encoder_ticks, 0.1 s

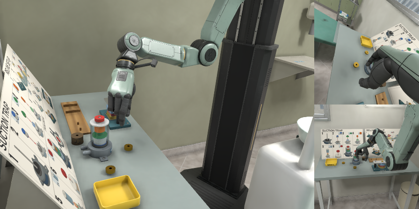R joints 21 16 88 29 -81 -53, 630 -91 920, 0 -1 -100, 83 55 -1, 33, tips 20 21 149, 20 93 150, 8 52 90, -13 49 80. Torso joints 771. Base. Camera 1211 528 1325, -71 -59 -38, -65 75 7
2284,2233,3044,2380,1123,1443,33,20,21,149,20,93,150,8,52,90,-13,49,80,771,0,0,2048

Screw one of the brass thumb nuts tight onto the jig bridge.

2249,2295,2922,2435,1098,1289,32,20,20,149,20,91,150,8,52,90,-13,49,80,771,0,0,2048
